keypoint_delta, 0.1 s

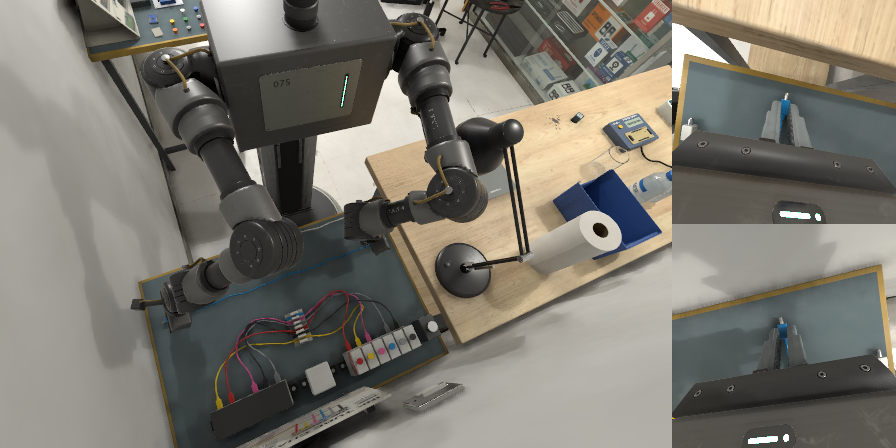R -342 1002 125, -39 91 -16, -39 0 92, 11. L 248 1002 373, 39 91 16, 39 0 -92, 11. Base. Camera 1020, 10 92 39, 99 -11 0

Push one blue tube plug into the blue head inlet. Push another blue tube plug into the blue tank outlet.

R499481499496500511505500490 L501481501495500509504500489 B500500500
